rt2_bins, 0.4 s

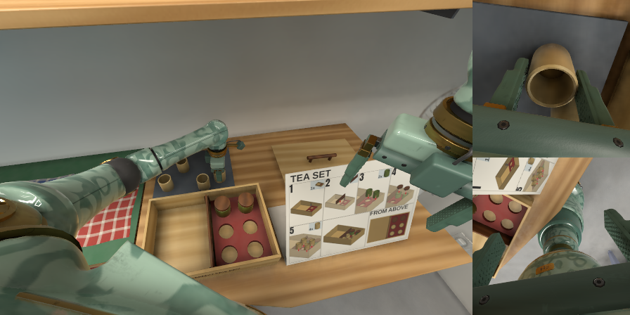R 343 -115 389, 0 1 -100, -21 -98 -1, 110. L 499 285 47, -1 1 -100, -89 -45 0, 50. Base. Head 25 48. Camera 116 33 641, 61 28 -74, 42 -91 0

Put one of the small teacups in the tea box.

0 128 128 128 128 128 128 0 128 128 128 128 129 128 154 128 128 128 128 128
